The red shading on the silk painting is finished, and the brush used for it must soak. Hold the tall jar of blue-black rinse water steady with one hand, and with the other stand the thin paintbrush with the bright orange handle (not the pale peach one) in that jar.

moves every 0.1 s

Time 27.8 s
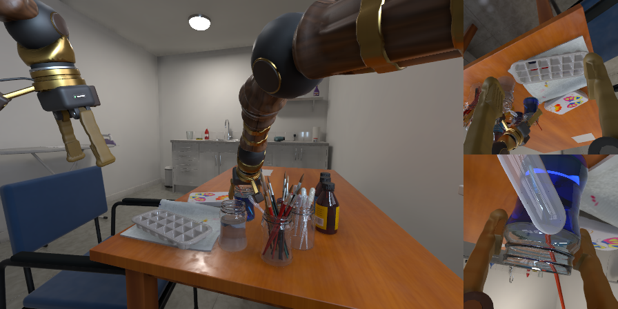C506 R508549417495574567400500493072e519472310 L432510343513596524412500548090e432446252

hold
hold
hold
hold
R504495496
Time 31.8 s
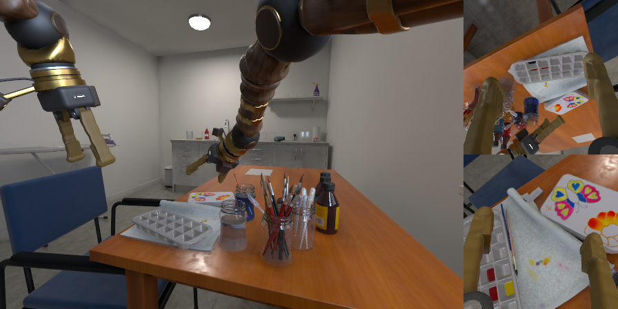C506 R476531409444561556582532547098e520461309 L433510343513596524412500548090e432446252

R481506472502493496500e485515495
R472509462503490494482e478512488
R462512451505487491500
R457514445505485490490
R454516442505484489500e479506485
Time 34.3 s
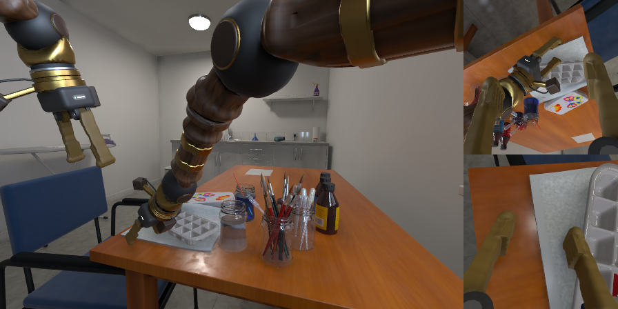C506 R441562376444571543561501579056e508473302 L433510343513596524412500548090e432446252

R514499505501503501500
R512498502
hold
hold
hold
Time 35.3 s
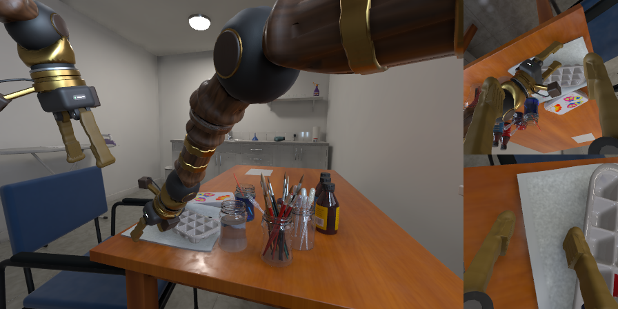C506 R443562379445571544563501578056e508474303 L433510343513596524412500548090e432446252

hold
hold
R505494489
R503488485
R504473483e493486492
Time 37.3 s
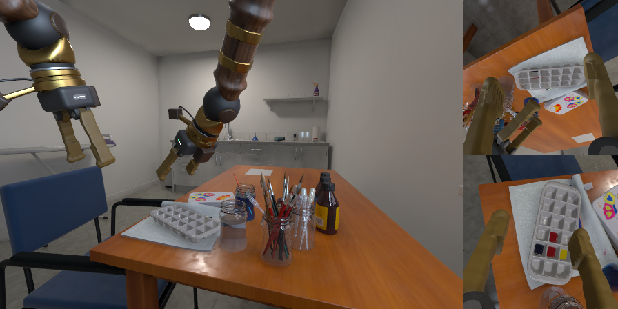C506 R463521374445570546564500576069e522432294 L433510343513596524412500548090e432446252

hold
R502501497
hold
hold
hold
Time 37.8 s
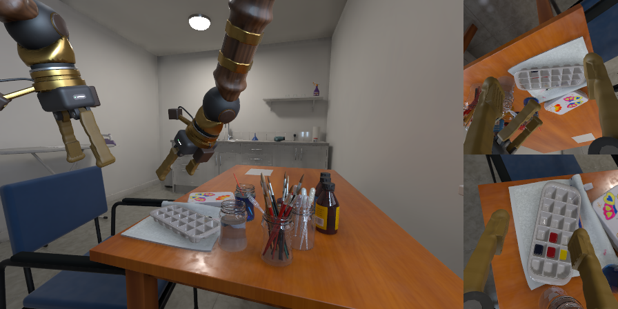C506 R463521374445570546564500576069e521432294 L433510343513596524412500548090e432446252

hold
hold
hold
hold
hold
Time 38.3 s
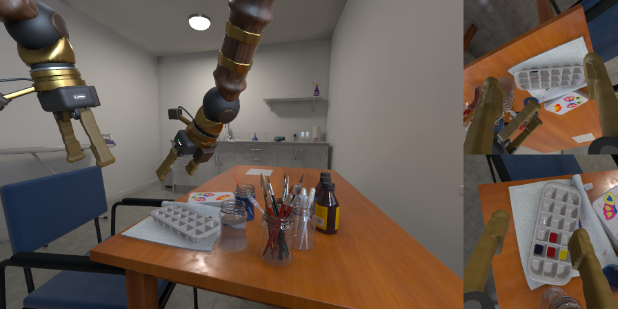C506 R463521374445570546564500576069e521432294 L433510343513596524412500548090e432446252

hold
hold
hold
hold
hold
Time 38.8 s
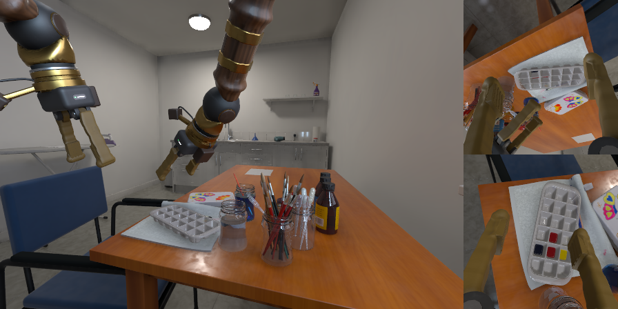C506 R463521374445570546564500576069e521432294 L433510343513596524412500548090e432446252

hold
hold
hold
hold
hold
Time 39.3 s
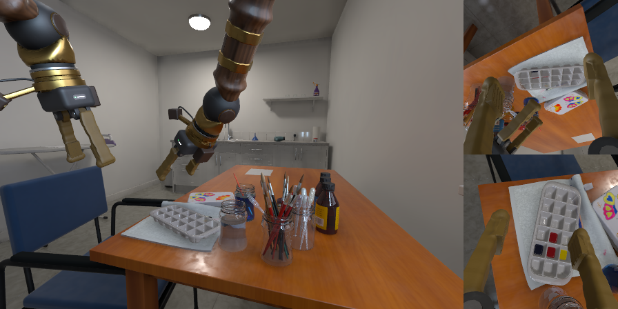C506 R463521374445570546564500576069e521432294 L433510343513596524412500548090e432446252

done
